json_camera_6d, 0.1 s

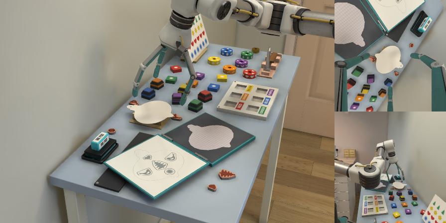R -25 -61 1199, -28 78 56, -88 -45 18, 138, tips 0 -75 199, 65 38 200, -65 38 199. Base. Camera 648, 0 -87 -50
{"arm": {"position": [-0.025, -0.061, 1.199], "rotation": [-0.389, 0.438, -0.811, -0.876, -0.448, 0.178], "gripper": 0.138, "thumb": [0.000, -0.075, 0.199], "index": [0.065, 0.038, 0.200], "middle": [-0.065, 0.038, 0.199]}, "base": [0.000, 0.000, 0.000]}

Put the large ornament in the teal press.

{"arm": {"position": [-0.030, -0.055, 1.207], "rotation": [-0.387, 0.457, -0.801, -0.904, -0.358, 0.233], "gripper": 0.138, "thumb": [0.000, -0.075, 0.199], "index": [0.065, 0.037, 0.200], "middle": [-0.065, 0.037, 0.200]}, "base": [0.000, 0.000, 0.000]}
